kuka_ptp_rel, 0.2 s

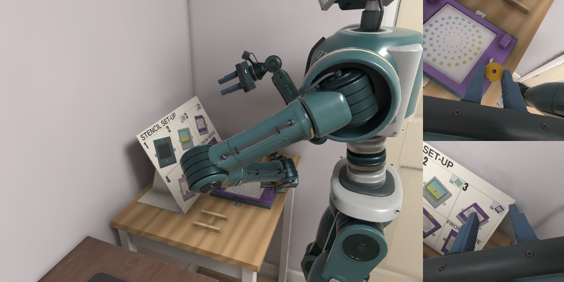R joints 12 9 13 131 -148 81 131, 503 -249 321, 87 27 -41, 47 -71 52, 46. L joints 64 27 -130 127 -11 -48 -103, 234 -28 69, 27 -66 -70, -93 -37 0, 25. Torso joints 495. Base. Camera 45 861 674, 38 -81 -44, -91 -40 -4

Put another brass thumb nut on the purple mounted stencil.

R: PTP_REL {A1 0.00, A2 0.02, A3 0.05, A4 -0.07, A5 0.07, A6 -0.04, A7 -0.04}
L: PTP_REL {A1 0.18, A2 -1.39, A3 0.57, A4 -0.86, A5 1.19, A6 -0.13, A7 0.05}
L: GRIP(0.4)
